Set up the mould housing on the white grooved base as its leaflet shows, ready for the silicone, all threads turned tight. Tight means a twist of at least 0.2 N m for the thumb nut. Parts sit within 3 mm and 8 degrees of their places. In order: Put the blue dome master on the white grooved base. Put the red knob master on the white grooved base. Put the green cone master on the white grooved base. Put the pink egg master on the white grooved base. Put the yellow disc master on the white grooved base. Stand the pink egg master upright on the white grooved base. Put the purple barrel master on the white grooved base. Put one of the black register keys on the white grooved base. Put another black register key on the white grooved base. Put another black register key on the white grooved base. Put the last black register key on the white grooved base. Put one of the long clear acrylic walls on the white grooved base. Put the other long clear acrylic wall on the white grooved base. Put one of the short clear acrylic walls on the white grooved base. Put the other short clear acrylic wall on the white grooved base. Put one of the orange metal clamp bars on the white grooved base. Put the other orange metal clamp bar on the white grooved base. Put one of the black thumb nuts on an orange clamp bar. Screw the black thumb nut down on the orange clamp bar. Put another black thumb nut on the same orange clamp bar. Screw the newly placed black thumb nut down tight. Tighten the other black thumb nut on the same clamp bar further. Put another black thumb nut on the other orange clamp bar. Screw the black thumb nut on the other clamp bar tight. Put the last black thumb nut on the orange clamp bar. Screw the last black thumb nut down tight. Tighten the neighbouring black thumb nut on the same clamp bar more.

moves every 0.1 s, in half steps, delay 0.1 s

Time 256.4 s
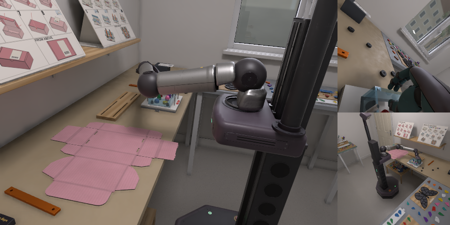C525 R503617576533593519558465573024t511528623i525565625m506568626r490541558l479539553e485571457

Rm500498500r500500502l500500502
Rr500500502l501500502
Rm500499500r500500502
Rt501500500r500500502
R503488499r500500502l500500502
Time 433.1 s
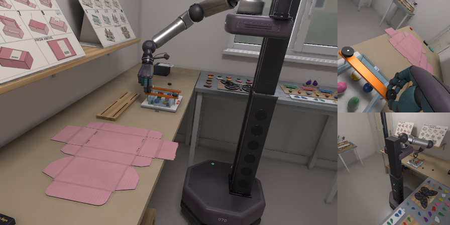C525 R477608547500600500497500400015t510530623i526560625m504562625r490543556l478542551e538509612

hold
R501498498500506500500
R500498500500516500500
R500498500500526500500t520534484
R500498500502534501500
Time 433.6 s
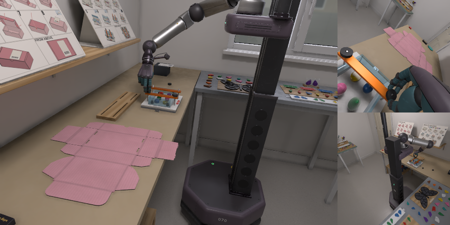C525 R477608547501600500493500400016t510530623i524560625m504562625r490543556l478542551e539509612

R500498500501536503500
R500498500499528502500
hold
R500498500500508500500
Rt509532485
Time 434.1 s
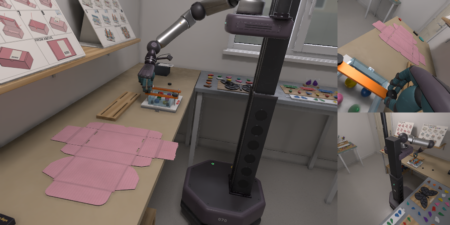C525 R478608546500600499476499403006t528539621i523557624m504561625r490543556l478542551e541507615

Rt490509496i498487494
Rt489504499i499488495m501489494
hold
Rt490505498m501489494
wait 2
Rt489503499i498489495m500490495r500501499
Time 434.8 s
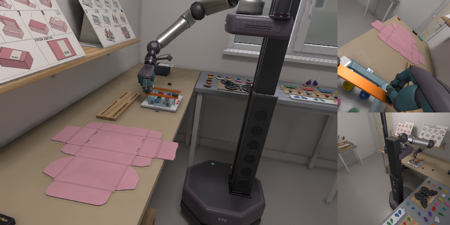C525 R477608545500600499474499403000t530553615i523555624m505558624r490543556l478542551e540507615

Rt488496502i499494498m500494497r500501498l500501498
Rt487488505i499498500m501497499r500501498
Rt487481507i500502501m501501500r500501498
R498494512t489482506i500503501m501501500
R496488512t489479506i501507501m500505500r500497503l501498503
R496484512t491477506i501512501m500509500r500498507l502496508
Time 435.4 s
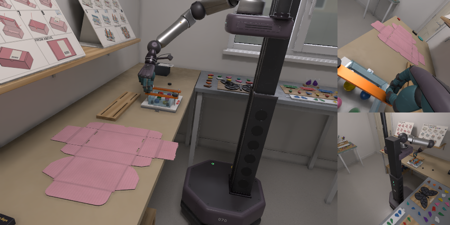C525 R478607545501600499474499403002t527544618i523560626m506562625r490543554l478542549e541506615

R494482511t491478506i501512500m500509500r500498508l501497507
R498486508t489479505r500499505l500499505
R503490499t494492502i500503499r500500502l500500502
Rt497499501r500500502l500500502
Rt500502500r500500502
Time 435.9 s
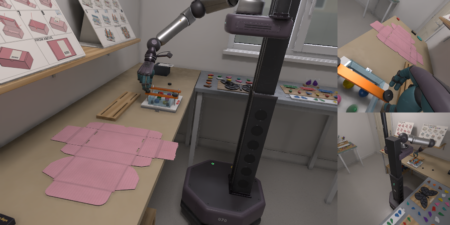C525 R477605547500600500474500403036t514520624i524571625m506571625r490541562l478539557e541504616

Rr500500502l500500502
Rr500500502
hold
Rr500499501
R503498499500498500500
R503498499500494500500
R503498499500486500500
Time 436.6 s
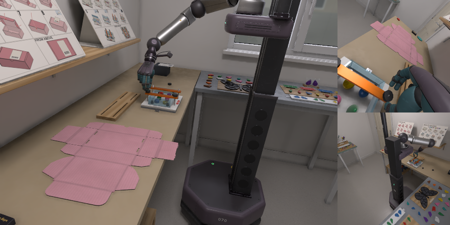C525 R477605547500600500475500403034t515522624i523571625m506571625r490540566l478539559e541504616

R503498499500474500500
R503498499500460500500
R503500499500436500500
R501500498500414500500
R500500500500396500500
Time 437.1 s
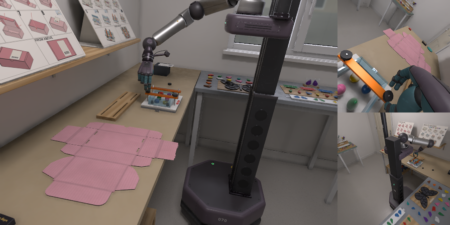C525 R477605547500600500502500400034t515522624i523571625m506571625r490540566l478539559e539506613

R501498498500396500500
R503498499500424500500
R503496499500458500500
hold
hold
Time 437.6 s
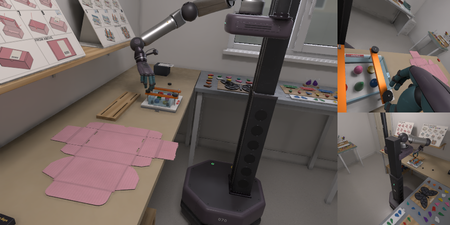C525 R477605546500600500554500416034t515522624i523571625m506571625r490540566l478539559e527508601

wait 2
R502500501
R502502501
R502508501
R503514499
R503518499
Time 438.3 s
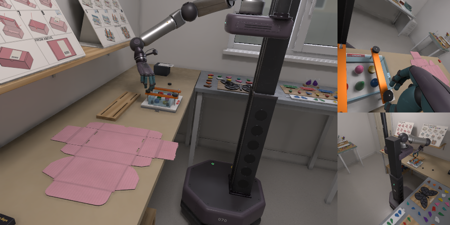C525 R477605547500600500555500416034t515522624i523571625m506571625r490540566l478539559e527509600

R503516499
R502512501
hold
hold
hold
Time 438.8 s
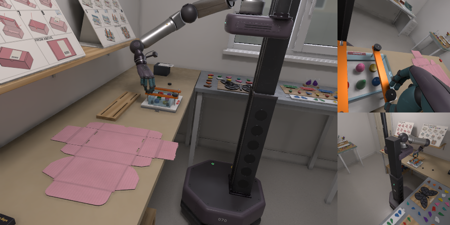C525 R477608547500600500555500416034t515522624i523571625m506571625r490540566l478539559e527511599

R503498499
hold
Rt500505500i500496500m500496500
R502498501500502500500
Rt500505500m500496500
Rt500504500i500496500m500496500
R503498499500502500500t500504500m500496500
R503498499500504500500t500499500i500496500m500496500
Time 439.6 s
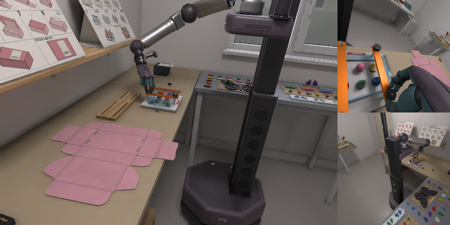C525 R477608547500600500554500416023t515527625i523566625m506565625r490540566l478539559e527510599

R503498499500506500500i500496500m500501500
R503498499500508500500i500496500m500501500
R502498501500512500500t501508498i500498499m500497499
R502498501500518500500t502520495i499493498m500491497r500500498l501501498
R502498501500526500500r500500497
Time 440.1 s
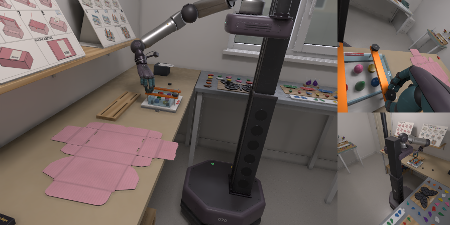C525 R477608547500600500549500413021t515528624i524563625m506564625r490540566l478539559e528510601

R503498499500532500500t502520494i498491497m499491497r500500497l501501497
R503498499499534502500t504523492i498489496m499489495r500500497
R503498499499536502500t505527490i498488495m499487494r500500497l500500498
R501498498499536502500t507530488i498487495m499485493r500500497l500500498
R501498498500538500500t509533486i497486494m499483492r500500497l500500498
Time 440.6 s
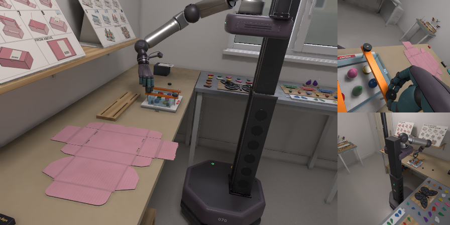C525 R477608547500600500529500404018t511529624i524562624m506564625r490540561l479540555e533510607

R500498500500536500500t511534485i497485494l500501498
R503498499500532500500r500501497l500501498
R501498498500524500500t513534485l500501498
hold
R501498498t514534485r499501499l500501499
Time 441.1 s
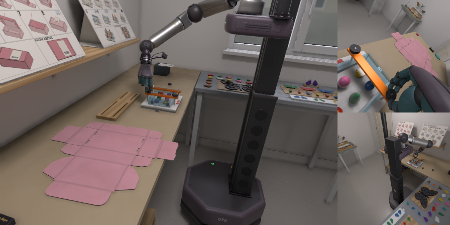C525 R477608547500600500508500400017t509531623i525561624m505563624r490541557l478541552e537510610

hold
hold
R501498498500512500500t513534485i496485494m500483492r500502499
R501498498500524500500
R501498498500534500500
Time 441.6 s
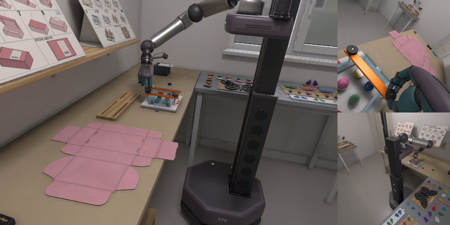C525 R477608547500600500501500400017t510530624i524561624m506563624r490543556l478542551e538509611

R503498499500534500500t514534484i496484494
R503498499499526502500
Rt517534484
R500498500
hold
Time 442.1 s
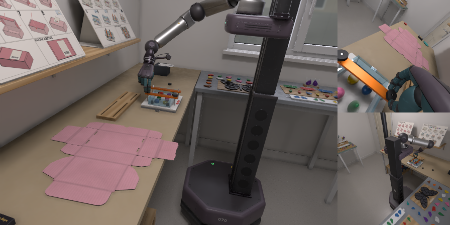C525 R477608547500600499486499401017t509530624i524561624m507563625r490543556l478542551e540508614

Rt519535484i497485494
hold
R500498500500508500500
R500498500500520500500
R500498500500530500500t519535483m498482491
R500498500502536501500
R500498500500532500500
R500498500500522500500
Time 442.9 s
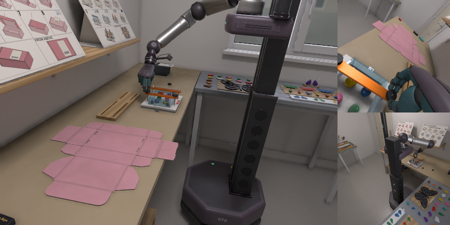C525 R477608547499600500471500404017t511530624i524563625m504561624r490543556l478542551e541505616

Rt518534483i497480492m501488494
hold
hold
hold
Rt509518494i498490497m500494497
Rt499500500i499500500m500499500
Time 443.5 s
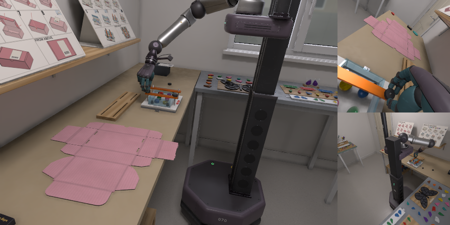C525 R476608547499600500465499406016t513531624i524564625m505560623r490543556l478542551e541505616

Rt500498500i500502500m500502500
Rt502496500i500504500m500504500
Rt504490500i500511500m500511500r500499502l500499501
Rt504485500i500513500m501518501r500496503l501498505
Rt502489500i500509500m501513501r500499505l500499503
